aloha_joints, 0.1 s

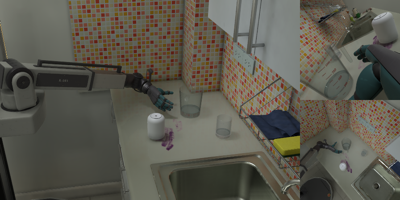R joints -28 72 180 102 75 3, 769 148 78, 92 -20 -34, -21 -98 1, 93, tips 15 -24 115, 21 118 110, 4 119 114, -13 120 110, -29 114 88. Torso joints 685. Camera 360 -1505 956, 15 87 -46, 98 -18 -1
[-0.492, 1.256, 0.180, 1.774, 1.309, 0.045, 1.00, 0.015, -0.024, 0.115, 0.021, 0.118, 0.110, 0.004, 0.119, 0.114, -0.013, 0.120, 0.110, -0.029, 0.114, 0.088, 0.685]

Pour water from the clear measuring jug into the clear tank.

[-0.457, 1.244, 0.196, 1.758, 1.266, 0.050, 1.00, 0.015, -0.024, 0.115, 0.021, 0.118, 0.110, 0.004, 0.119, 0.114, -0.013, 0.120, 0.110, -0.028, 0.114, 0.088, 0.685]
